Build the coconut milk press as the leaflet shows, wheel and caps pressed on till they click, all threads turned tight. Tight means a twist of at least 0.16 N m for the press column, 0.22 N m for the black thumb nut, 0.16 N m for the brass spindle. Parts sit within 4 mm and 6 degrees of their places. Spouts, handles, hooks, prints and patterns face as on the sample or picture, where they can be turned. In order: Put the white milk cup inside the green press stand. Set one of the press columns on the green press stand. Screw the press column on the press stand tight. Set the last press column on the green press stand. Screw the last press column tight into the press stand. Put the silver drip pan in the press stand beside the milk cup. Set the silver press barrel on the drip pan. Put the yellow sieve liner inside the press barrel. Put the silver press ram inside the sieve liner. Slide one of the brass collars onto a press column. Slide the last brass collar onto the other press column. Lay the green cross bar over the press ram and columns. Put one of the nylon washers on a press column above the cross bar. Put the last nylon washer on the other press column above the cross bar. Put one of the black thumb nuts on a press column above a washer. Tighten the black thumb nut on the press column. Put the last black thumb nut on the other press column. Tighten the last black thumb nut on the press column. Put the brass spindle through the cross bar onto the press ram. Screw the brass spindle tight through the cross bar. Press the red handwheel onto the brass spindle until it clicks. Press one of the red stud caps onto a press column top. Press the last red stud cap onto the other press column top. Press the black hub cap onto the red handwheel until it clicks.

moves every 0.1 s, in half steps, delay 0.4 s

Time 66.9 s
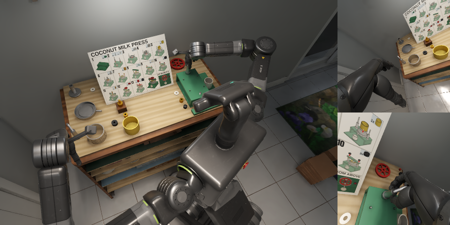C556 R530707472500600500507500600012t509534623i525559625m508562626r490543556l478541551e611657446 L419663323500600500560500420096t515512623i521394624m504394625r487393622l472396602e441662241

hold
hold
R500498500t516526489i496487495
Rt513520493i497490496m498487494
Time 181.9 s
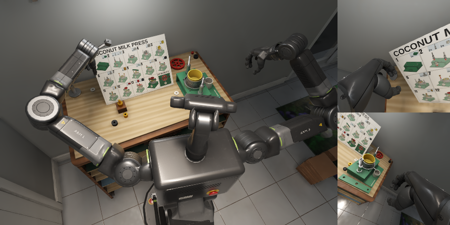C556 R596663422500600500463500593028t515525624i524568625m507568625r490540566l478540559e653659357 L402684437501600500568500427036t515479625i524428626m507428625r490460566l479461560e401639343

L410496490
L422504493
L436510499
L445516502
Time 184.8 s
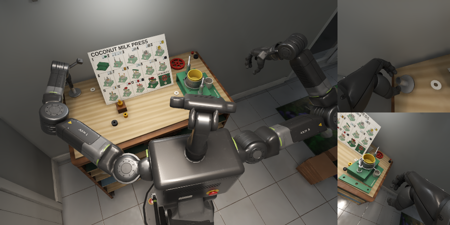C556 R596663423500600500463500593028t515525624i524568625m507568625r490540566l478540559e653659357 L362717444500600501569500427036t515479625i524428626m507428625r490460566l479461560e398659350

L500504500499500502500
L500510500
L500518500
L499524502500502500500
L500522500
L501516498
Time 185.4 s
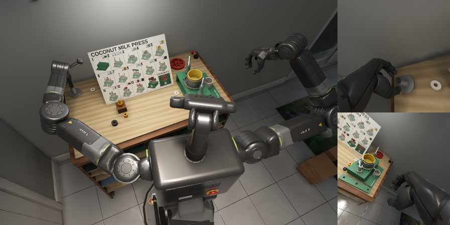C556 R596663422500600500463500593028t515525624i524568625m507568625r490540566l478540559e653659357 L362718445500600500569500427036t515479625i524428626m507428625r490460566l479461560e398659351

hold
hold
hold
hold
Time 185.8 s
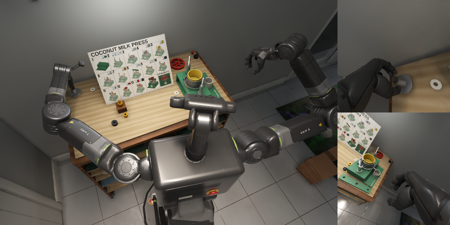C556 R596663423500600500463500593028t515525624i524568625m507568625r490540566l478540559e653659357 L362723445500600500568500427036t515479625i524428626m507428625r490460566l479461560e398662352

hold
L501500498t500494500i500506500m500505500
hold
Lt500494500i500506500
Lt500495500i500506500m500505500
Lt500495500i500506500
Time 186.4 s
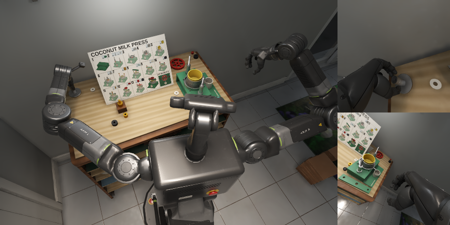C556 R596663423500600500463500593028t515525624i524568625m507568625r490540566l478540559e653659357 L362723445500600500568500427034t515478625i524429626m507429625r490460566l479461560e398662351

Lt500496500i500506500m500505500
Lt500500499i500501499m500505500
Lt500500499m500505500
Lt501494498i499505498m500501499
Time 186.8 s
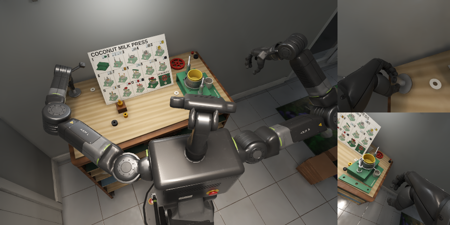C556 R596663423500600500463500593028t515525624i524568625m507568625r490540566l478540559e653659357 L362724445500600500568500427021t515471625i524436626m507435625r490460566l479461560e398662351

Lt501486497i499508498m499502498r500500497l500500498
Lt501487497i499507499l501500497
Lt501486497i499507499m500503499r500500497
L500496500i499508498m500504499r500500497l501499497
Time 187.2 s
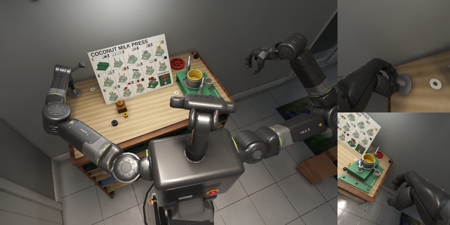C556 R596663423500600500463500593028t515525624i524568625m507568625r490540566l478540559e653659357 L362724445500600500568500427018t515472624i524438625m507439626r490460566l479461560e398662351

L500494500i499509497m500505498r500500497
Lt502487496r500500497l500500498
Lt502486496i498509497r500500497l500500498
Ll500500498
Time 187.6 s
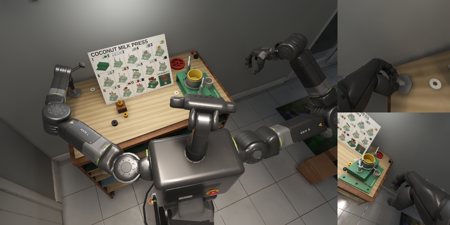C556 R596663422500600500463500593028t515525624i524568625m507568625r490540566l478540559e653659357 L362724445500600500568500427016t515469624i524438626m506438625r490460563l479461556e398662351

Lr500499497l500499498
L501492498t502485496m500506498l500499498
L499482497t502485495i498509497
L498468496t502484495m500506497r500499499l500499499
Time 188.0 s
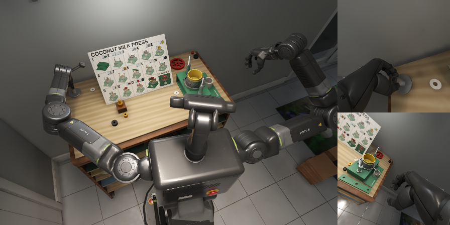C556 R595663423500600500463500593028t515525624i524568625m507568625r490540566l478540559e653659357 L362723445500600500568500427015t515469624i525439626m506438625r490460559l479460554e398662352

L493446489t502483495i498510497m500507497l500499499
L489422479r499499499e495464481
L481404470r499499499
L477394465i497511496
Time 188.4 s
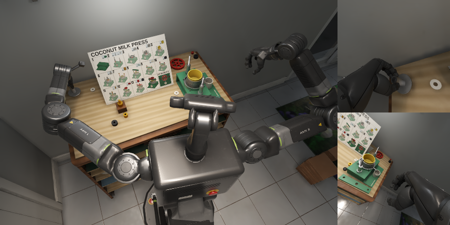C556 R595663423500600499463500593028t515525624i524568625m507568625r490540566l478540559e653659357 L362721445500600500568500427015t515468624i524439626m506438625r490459557l478459552e398661351

L474394461
L478394466
L481396473
L489404479e515464502
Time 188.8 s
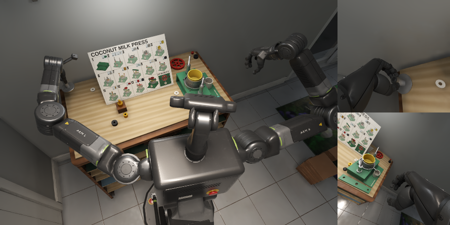C556 R596663423500600499463500593028t515525624i524568625m507568625r490540566l478540559e653659357 L358702440500600500568500427015t515468624i525439626m506438625r490458556l478458551e396653346

L504422489e516466505
L523442497e512474503
L545456503e508476495
L564470506
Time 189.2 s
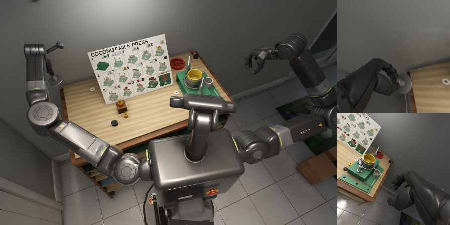C556 R595663422500600500463500593028t515525624i524568625m507568625r490540566l478540559e653659357 L353680434500600500568500427015t515468625i524439626m506438625r490458556l478458551e397647343

L586480508
L602488510
L609490512e509478496
L614492512e514474504
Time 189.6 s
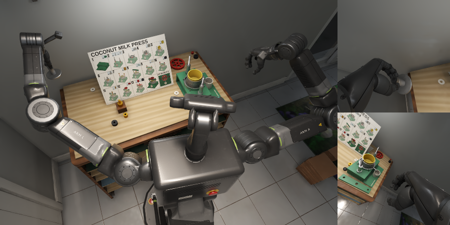C556 R595663423500600500463500593028t515525624i524568625m507568625r490540566l478540559e653659357 L362671434500600500568500427015t515468625i524439626m506438625r490458556l478458551e399641342

L614496512e517476510
L614496512e520478517
L612496511498502499500e524478522
L612496511498504499500e528476524
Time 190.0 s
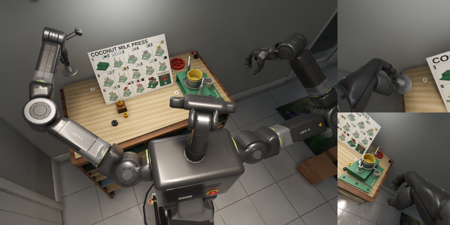C556 R596663422500600499463500593028t515525624i524568625m507568625r490540566l478540559e653659357 L385669436499600500568501427015t515468625i524439626m506438625r490458556l478458551e401637341

L612496511500508500500e529478525
L612496511501510498500e531480526
L610496510499514497500e532482528
L610496510498516499500e535482531
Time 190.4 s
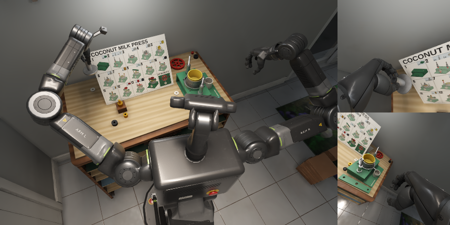C556 R596663423500600500463500593028t515525624i524568625m507568625r490540566l478540559e653659357 L406669439499600500567500426015t515468625i524439626m506438625r490458556l478458551e404633343

L610498510500518500500e539482533
L612498511501520498500e541484532
L610496510501520498500e545486534
L609496512500520500500e548488536
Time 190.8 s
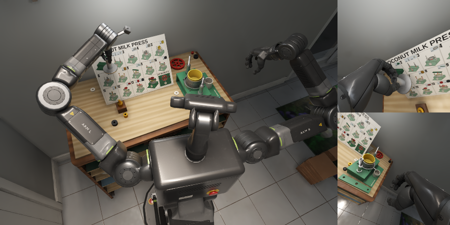C556 R596663423500600500463500593028t515525624i524568625m507568625r490540566l478540559e653659357 L431669441500600500561500421015t515468625i524439626m506438625r490458556l478458551e411629349

L609496512500520500500e553488536
L608496511501518498500e556490536
L609496509501518498500e558494535
L610496510501520498500e563496535
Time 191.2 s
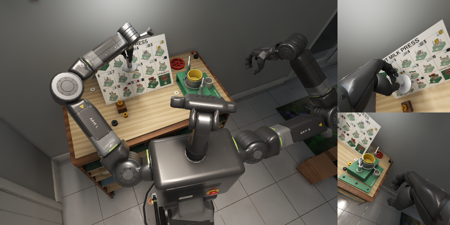C556 R596664423500600499463500593028t515525624i524568625m507568625r490540566l478540559e653659357 L456669444499600500549500413015t515468625i524439626m506438625r490458556l478458551e420625356

L608496511500520500500e566498535
L610496510500520500500e571500533
L610496510501520498500e572504532
L609496509501520498500e576508529
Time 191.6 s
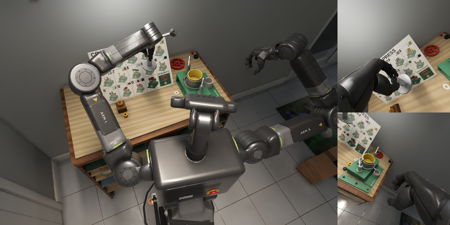C556 R596664423500600499463500593028t515525624i524568625m507568625r490540566l478540559e653659357 L480669447500600500536500407015t515468625i524439626m506438625r490458556l478458551e432623364

L606498510501518498500e580510527
L603504511501516498500e578524530
L597508509501514498500e571538533
L582516507500512500500e561550534
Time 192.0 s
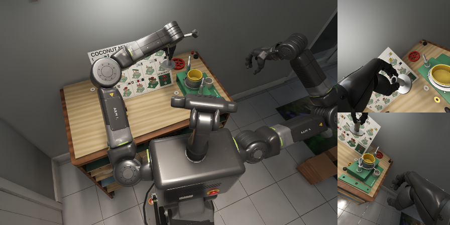C556 R596664423500600499463500593028t515525624i524568625m507568625r490540566l478540559e653659357 L505669449500600500521500402015t515468625i524439626m506438625r490458556l478458551e448623372

L565524504500508500500t503483495i498512496m500506498r500499500e550550530
L549534504501506498500e540540522
L534544502e525538517
L520548498e511546521
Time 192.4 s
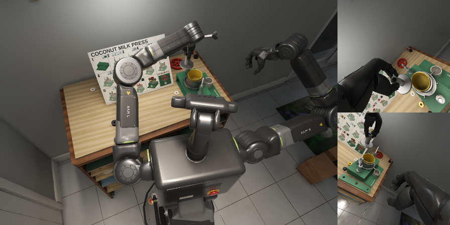C556 R596663423500600500463500593028t515525624i524568625m507568625r490540566l478540559e653659357 L529671452500600499508499400015t515468625i524439626m506438625r490458556l478458551e467631380

L508540498e502536515
L501530498e500518507
L498514496
L498502496
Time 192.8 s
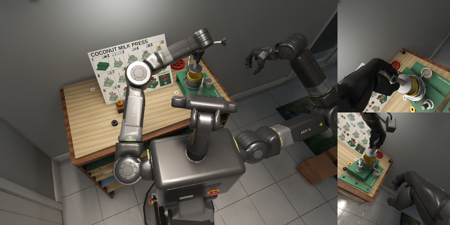C556 R596664423500600499463500593028t515525624i524568625m507568625r490540566l478540559e653659358 L538679453500600499506499400015t515468625i524439626m506438625r490457556l478458551e472638383

hold
hold
hold
hold
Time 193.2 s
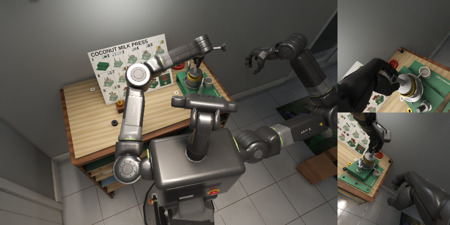C556 R596663423500600499463500593028t515525624i524568625m507568625r490540566l478540559e653658357 L538685453500600500506500400015t515468625i524439626m506438625r490457556l478458551e472643385

L498496496
L496496495
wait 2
Li497513495
hold
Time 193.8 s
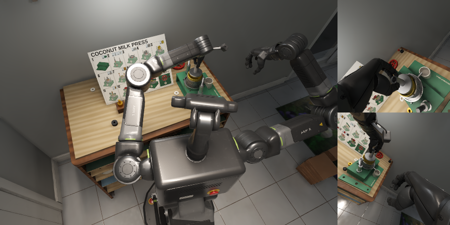C556 R596664423500600499463500593028t515525624i524568625m507568625r490540566l478540559e653659357 L538685452500600500506499400015t515468625i524439626m506438625r490457556l478458551e471643385

hold
hold
hold
hold
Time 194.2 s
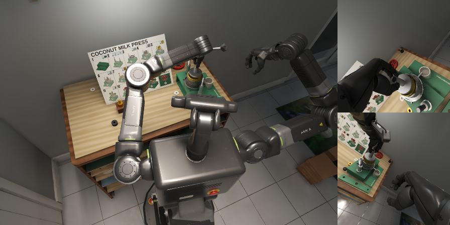C556 R596663423500600499463500593028t515525624i524568625m507568625r490540566l478540559e653659357 L538685452500600500506500400015t515469625i524440626m506438625r490457556l478458551e471643385

L498502496502500501500
L499506495502500504500
L499508495
L499508495
L498508496
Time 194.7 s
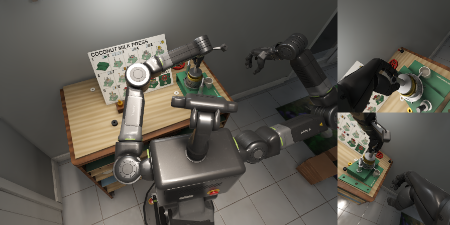C556 R596663423500600499463500593028t515525624i524568625m507568625r490540566l478540559e653659357 L538685452500600500506500400015t515469625i524440626m506438625r490457556l478458551e471643385

L498504496
L498500496
hold
Lt501483495m500505498
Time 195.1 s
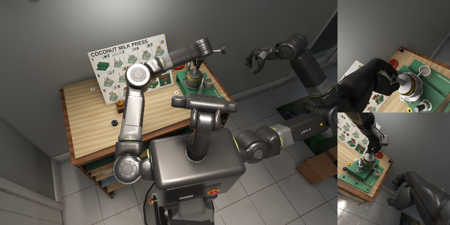C556 R596663423500600499463500593028t515525624i524568625m507568625r490540566l478540559e653659357 L538688452499600501506501400015t515469625i524440625m506438625r490457556l478458551e471644386

hold
hold
L498504499
L498516499e501518505
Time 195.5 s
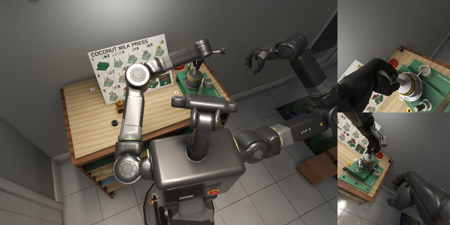C556 R596663423500600499463500593028t515525624i524568625m507568625r490540566l478540559e653659357 L538689452499600501506501400015t515469625i524440625m506438625r490457556l478458551e471644386

L499532497e497532510
L498540499e498534511
L498540499
L498536496e499532509
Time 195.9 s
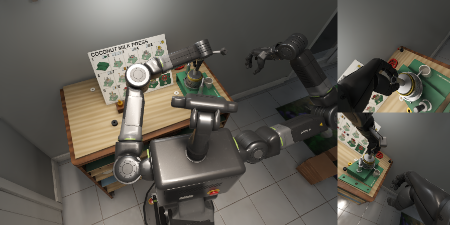C556 R596663423500600500463500593028t515525624i524568625m507568625r490540566l478540559e653659357 L538690452499600500506501400015t514469625i524440625m506438625r490457556l478458551e471645386

L498524496e500526507
L498514496e500520504
L499508497e501516503
L499506497e504506500
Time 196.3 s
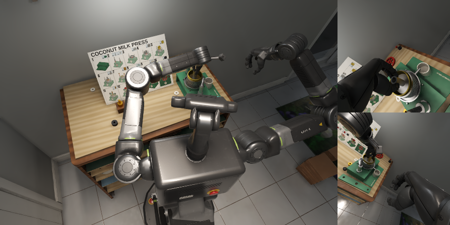C556 R596663423500600499463500593028t515525624i524568625m507568625r490540566l478540559e653659357 L538700452499600500506501400015t514469625i524440625m506438625r490457556l478458551e469653389

Le504502500
Lt503483495
hold
hold
